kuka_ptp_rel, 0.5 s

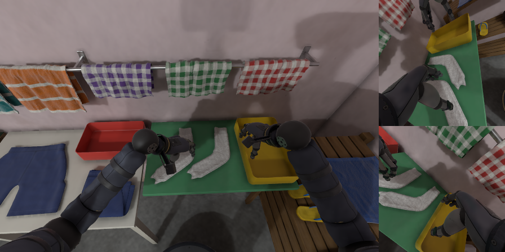R joints 11 31 -15 124 26 -87 19, 477 -215 1004, 0 0 -100, 98 20 0, 79, tips 15 5 126, 21 97 126, 4 101 125, -12 100 122, -28 99 105. L joints 19 19 -37 110 34 -76 -10, 453 29 940, 0 0 -100, -58 81 0, 80, tips 15 -4 126, 21 -97 126, 4 -101 126, -12 -100 122, -28 -99 105. Torso joints 827. Base. Head 0 50. Camera 128 0 1534, 64 0 -77, 0 -100 0

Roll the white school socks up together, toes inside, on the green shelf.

R: PTP_REL {A1 8.09, A2 -7.15, A3 -5.47, A4 -17.74, A5 -6.72, A6 6.80, A7 0.06}
R: GRIP(75.9)
R: SET_thumb({thumb_x 0.0, thumb_y 5.9, thumb_z -0.4})
R: SET_index({index_x 0.0, index_y -5.2, index_z 0.2})
R: SET_middle({middle_x 0.1, middle_y -6.1, middle_z 0.0})
R: SET_ring({ring_x 0.0, ring_y -5.4, ring_z 0.0})
R: SET_little({little_x 0.1, little_y -3.8, little_z 2.3})
L: PTP_REL {A1 0.92, A2 -3.71, A3 -3.12, A4 -6.66, A5 -1.38, A6 3.96, A7 -2.36}
L: GRIP(64.6)
L: SET_thumb({thumb_x 0.1, thumb_y -20.6, thumb_z 1.0})
L: SET_index({index_x 0.0, index_y 12.4, index_z 1.2})
L: SET_middle({middle_x 0.1, middle_y 6.7, middle_z 0.3})
L: SET_ring({ring_x 0.1, ring_y 5.4, ring_z 0.0})
L: SET_little({little_x -0.1, little_y 3.5, little_z 2.3})
